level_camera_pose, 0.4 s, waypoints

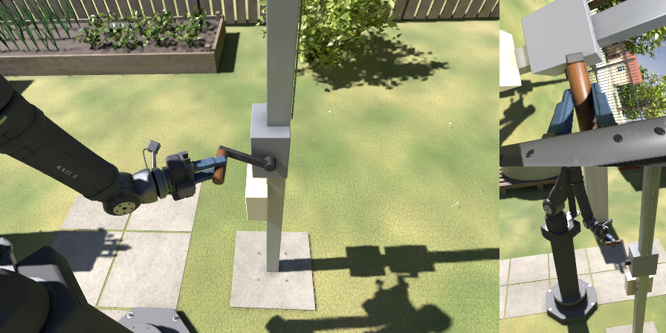R -92 506 448, 87 16 46, 19 -98 -1, 27. Camera 1462, -3 75 66, 100 4 0
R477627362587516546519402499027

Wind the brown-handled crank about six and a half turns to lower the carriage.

R478624362588515546518402499000
